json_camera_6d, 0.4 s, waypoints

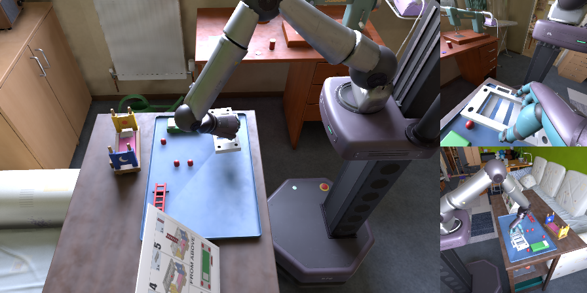R 14 -60 1074, -4 23 97, 99 -12 7, 54, tips 15 -1 125, 15 92 126, 6 43 67, -10 40 59, -21 40 54. Base. Camera 872, -1 -63 -77
{"arm": {"position": [0.014, -0.060, 1.074], "rotation": [-0.136, -0.966, 0.218, 0.990, -0.123, 0.072], "gripper": 0.054, "thumb": [0.015, -0.001, 0.125], "index": [0.015, 0.092, 0.126], "middle": [0.006, 0.043, 0.067], "ring": [-0.010, 0.040, 0.059], "little": [-0.021, 0.040, 0.054]}, "base": [0.000, 0.000, 0.000]}

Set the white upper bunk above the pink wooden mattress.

{"arm": {"position": [-0.041, -0.081, 1.038], "rotation": [-0.546, -0.838, 0.022, 0.784, -0.501, 0.367], "gripper": 0.039, "thumb": [0.016, 0.028, 0.125], "index": [0.017, 0.062, 0.124], "middle": [0.006, 0.044, 0.063], "ring": [-0.010, 0.042, 0.057], "little": [-0.021, 0.042, 0.051]}, "base": [0.000, 0.000, 0.000]}
